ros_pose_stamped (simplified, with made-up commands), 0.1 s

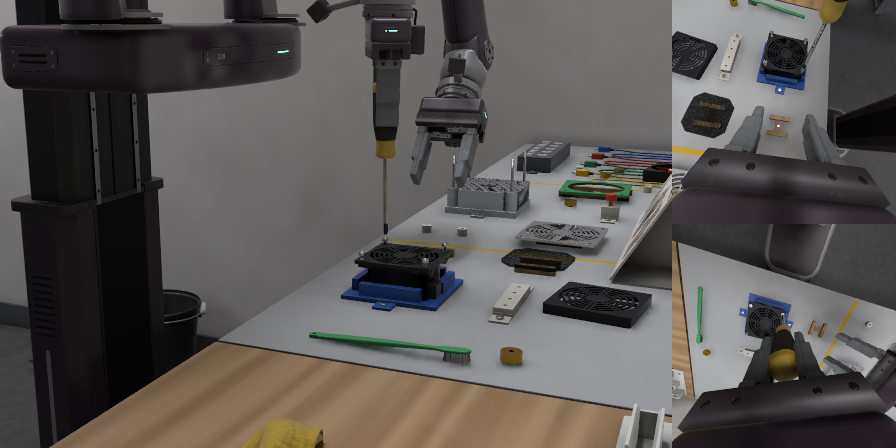R 339 -7 1040, -1 0 -100, -44 90 0, 30. L 372 128 942, 1 -67 -74, -100 0 -1, 55. Base. Camera 731 -1068 1163, -39 89 -23, 92 40 0
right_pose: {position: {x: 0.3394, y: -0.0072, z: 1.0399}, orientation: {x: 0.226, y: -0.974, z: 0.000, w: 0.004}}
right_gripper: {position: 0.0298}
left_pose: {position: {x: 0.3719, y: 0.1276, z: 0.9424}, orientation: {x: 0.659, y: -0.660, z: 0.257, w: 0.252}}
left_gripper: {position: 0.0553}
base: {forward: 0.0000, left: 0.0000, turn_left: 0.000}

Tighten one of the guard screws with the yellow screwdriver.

right_pose: {position: {x: 0.3394, y: -0.0091, z: 1.0402}, orientation: {x: 0.459, y: -0.889, z: 0.001, w: 0.005}}
right_gripper: {position: 0.0000}
left_pose: {position: {x: 0.3719, y: 0.1274, z: 0.9424}, orientation: {x: 0.659, y: -0.660, z: 0.257, w: 0.251}}
